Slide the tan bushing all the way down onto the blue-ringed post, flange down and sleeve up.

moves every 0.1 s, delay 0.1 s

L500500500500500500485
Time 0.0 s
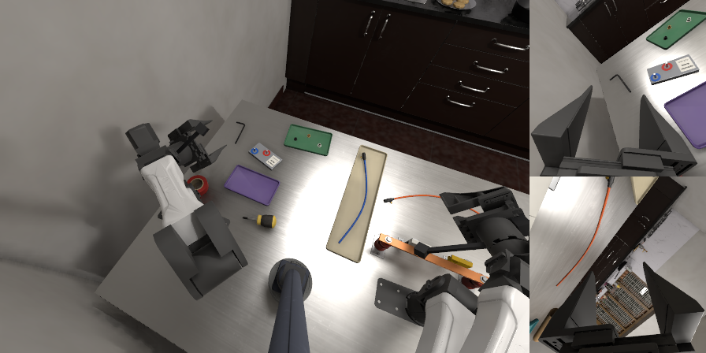C558 R611626310527544586440439551075 L469627366548545575547559435075

L501499504502502506500
L502498510506504516476
L508498516509510526500
L516498521513516533485
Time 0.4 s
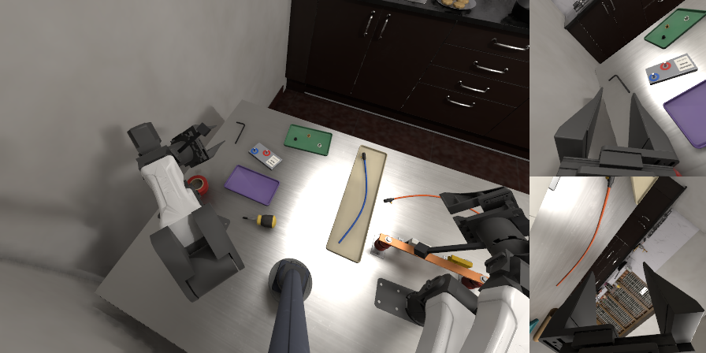C558 R611626310527544586440439551075 L470628366549547573542561433045

L524496525517522538500
L531498528520527541500
L535499529522531543500
L537500532525533544500
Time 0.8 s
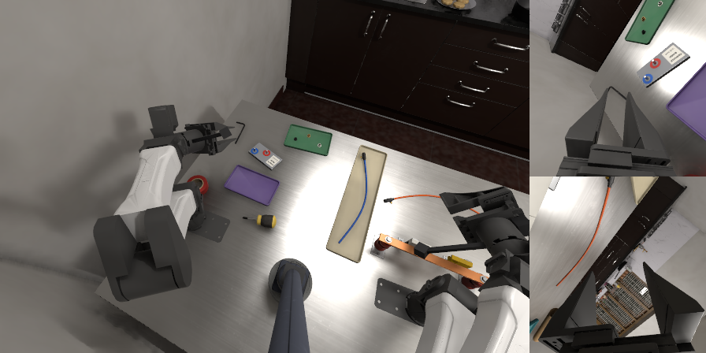C558 R611626310527544586440439551075 L481629368554556563504574432030

L536500534527535544500
L536502534529536543500
L536507530528538542500
L536511524527540541500
